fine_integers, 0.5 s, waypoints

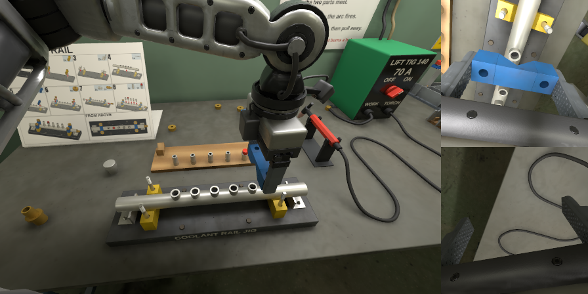R 361 -331 216, 8 -5 -100, 56 83 0, 110. L 358 4 149, 0 1 -100, -92 -39 0, 88. Base. Head 14 42. Camera 121 20 402, 71 18 -68, 25 -97 0
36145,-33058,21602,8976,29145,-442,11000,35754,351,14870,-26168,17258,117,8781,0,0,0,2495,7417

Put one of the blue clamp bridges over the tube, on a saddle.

36146,-33035,21653,8973,29144,-425,11000,36798,-3207,13414,-25726,18074,37,7772,0,5,4,2493,7413
